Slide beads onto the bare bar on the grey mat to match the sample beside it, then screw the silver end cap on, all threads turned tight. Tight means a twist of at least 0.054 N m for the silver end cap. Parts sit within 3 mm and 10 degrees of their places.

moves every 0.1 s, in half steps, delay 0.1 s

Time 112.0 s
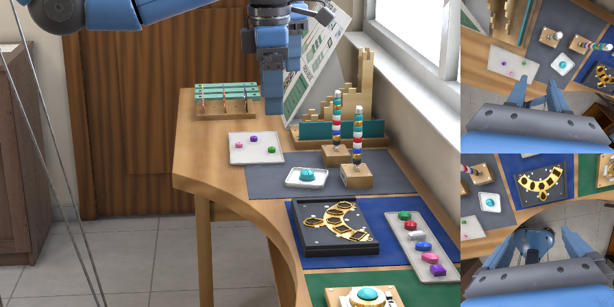C520 R514585534502600500502500400094e435540522 L526588609501600500523500403041e449548615

L500500500
hold
hold
hold
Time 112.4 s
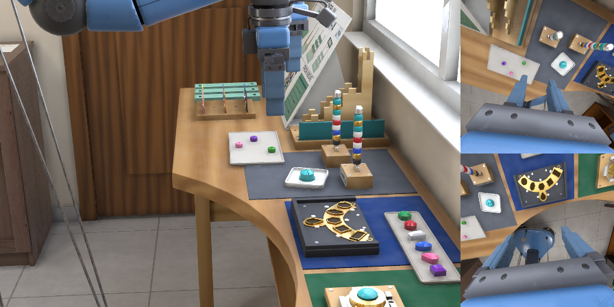C520 R514585534502600500502500400094e435540522 L527588609500600500523500403041e449548615

hold
hold
hold
hold
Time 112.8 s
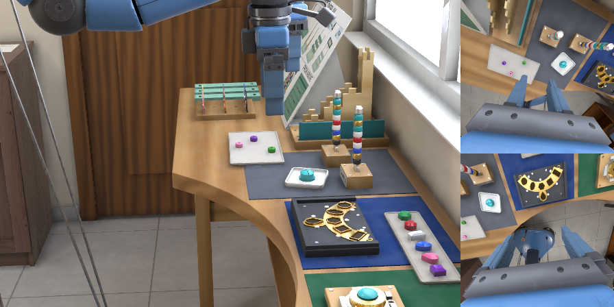C520 R514585534502600500502500400094e435540522 L526588609500600500523500403041e449548615

hold
hold
hold
hold
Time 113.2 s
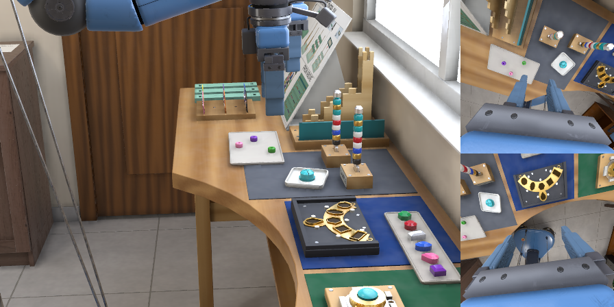C520 R514585534502600500502500400094e435540522 L526588609500600500523500403041e449548615

hold
hold
hold
hold
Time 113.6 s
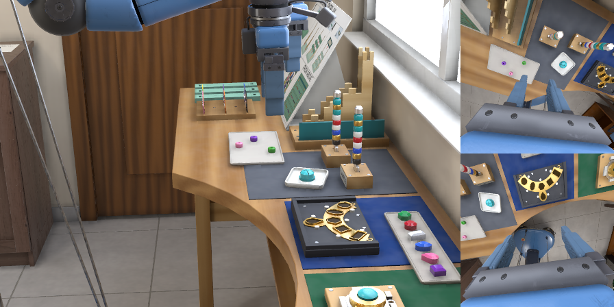C520 R514585534502600500502500400094e435540522 L526588609500600500523500403041e449548615

done
